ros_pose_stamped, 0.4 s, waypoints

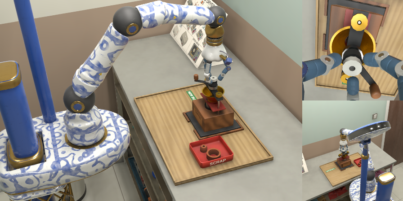R 571 1 224, 0 1 -100, -94 33 1, 35, tips 0 -25 146, 22 12 146, -22 13 146. Base. Camera -11 -1308 1115, 20 80 -57, 96 -28 -6
pose: {position: {x: 0.5706, y: 0.0010, z: 0.2238}, orientation: {x: -0.579, y: 0.815, z: 0.006, w: 0.003}}
gripper: {position: 0.0348}
thumb: {thumb_x: 0.0000, thumb_y: -0.0254, thumb_z: 0.1460}
index: {index_x: 0.0220, index_y: 0.0125, index_z: 0.1462}
middle: {middle_x: -0.0218, middle_y: 0.0132, middle_z: 0.1463}
base: {forward: 0.0000, left: 0.0000, turn_left: 0.000}

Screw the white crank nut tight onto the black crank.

pose: {position: {x: 0.5707, y: 0.0012, z: 0.2235}, orientation: {x: -0.734, y: 0.679, z: 0.003, w: 0.007}}
gripper: {position: 0.0350}
thumb: {thumb_x: 0.0000, thumb_y: -0.0255, thumb_z: 0.1460}
index: {index_x: 0.0218, index_y: 0.0123, index_z: 0.1468}
middle: {middle_x: -0.0211, middle_y: 0.0127, middle_z: 0.1460}
base: {forward: 0.0001, left: 0.0000, turn_left: 0.000}
